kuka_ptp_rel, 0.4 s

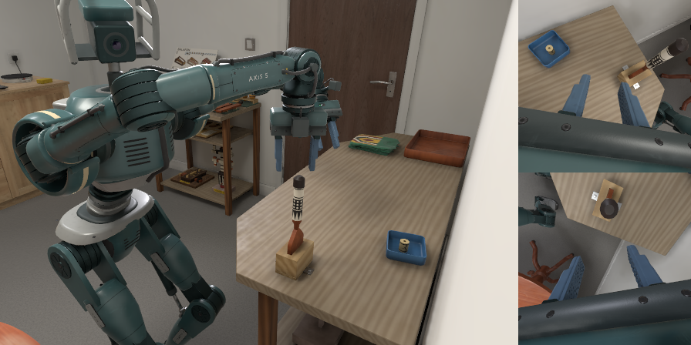R joints 118 3 -101 61 119 -96 119, 503 14 313, 0 1 -100, 88 47 0, 60. L joints 113 67 -98 105 -72 61 -10, 512 244 288, 44 -47 -77, -73 -68 0, 40. Torso joints 344. Base. Camera 738 -661 608, -39 83 -40, 90 43 1

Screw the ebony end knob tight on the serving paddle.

R: PTP_REL {A1 0.90, A2 6.80, A3 0.15, A4 3.61, A5 -0.80, A6 -1.62, A7 -2.83}
L: PTP_REL {A1 -0.01, A2 -0.01, A3 0.00, A4 -0.05, A5 0.03, A6 0.01, A7 -0.04}
